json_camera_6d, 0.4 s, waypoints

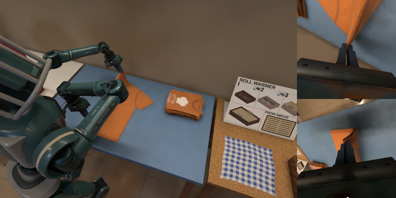R -330 103 1074, 36 73 58, -88 6 47, 3. L -190 -193 1355, 44 61 66, -86 8 50, 5. Base. Camera 1808, 4 -68 -73
{"right": {"position": [-0.330, 0.103, 1.074], "rotation": [-0.308, 0.682, -0.663, -0.879, 0.062, 0.473], "gripper": 0.003}, "left": {"position": [-0.190, -0.193, 1.355], "rotation": [-0.255, 0.785, -0.565, -0.861, 0.081, 0.502], "gripper": 0.005}, "base": [0.000, 0.000, 0.000]}

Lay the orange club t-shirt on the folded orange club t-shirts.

{"right": {"position": [-0.403, 0.143, 1.149], "rotation": [-0.310, 0.681, -0.663, -0.901, 0.013, 0.434], "gripper": 0.001}, "left": {"position": [-0.263, -0.155, 1.432], "rotation": [-0.272, 0.764, -0.586, -0.884, 0.042, 0.466], "gripper": 0.007}, "base": [0.000, 0.000, 0.000]}
